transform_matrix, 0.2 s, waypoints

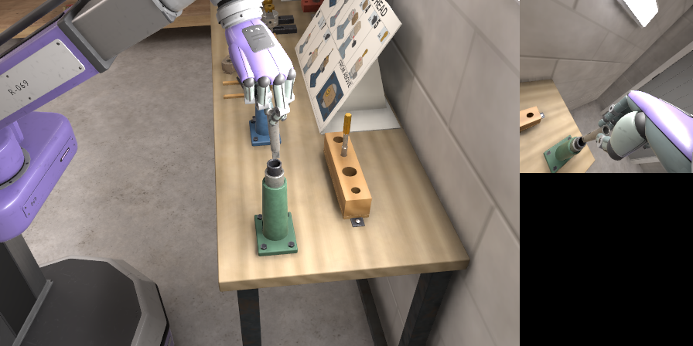R 649 -67 282, 1 0 -100, 61 -80 0, 10, tips 15 34 122, 23 58 122, 6 61 123, -8 29 64, -17 31 57. Camera 721 -673 705, -12 74 -67, 99 13 -3
matrix: 0.796 0.605 0.006 0.649 0.605 -0.796 0.002 -0.067 0.006 0.002 -1.000 0.282; gripper: 0.010; thumb: 0.015 0.034 0.122; index: 0.023 0.058 0.122; middle: 0.006 0.061 0.123; ring: -0.008 0.029 0.064; little: -0.017 0.031 0.057

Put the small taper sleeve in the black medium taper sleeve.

matrix: 0.792 0.610 -0.004 0.649 0.610 -0.792 -0.002 -0.067 -0.004 -0.001 -1.000 0.282; gripper: 0.000; thumb: 0.015 0.046 0.118; index: 0.022 0.053 0.121; middle: 0.006 0.055 0.120; little: -0.016 0.032 0.057
